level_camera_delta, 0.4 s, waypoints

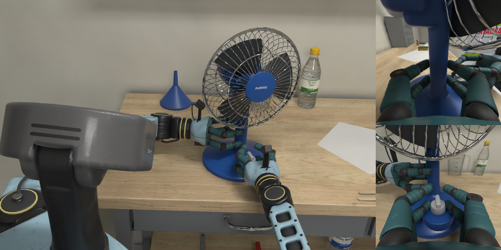R 178 615 940, -13 5 99, 99 0 13, 18, tips 19 -18 131, 19 16 131, -19 20 132, -19 -22 133. L 151 593 1007, 99 1 -16, -16 0 -99, 26, tips 18 21 129, 19 -21 130, -19 -21 130, -19 21 130. Camera 681, 1 49 87, 100 -2 0

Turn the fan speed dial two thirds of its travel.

R497499498501538500501t500500500i500502501m500492498r500509498 L500502498500500500485t500475489i500538478m500538478r500462478
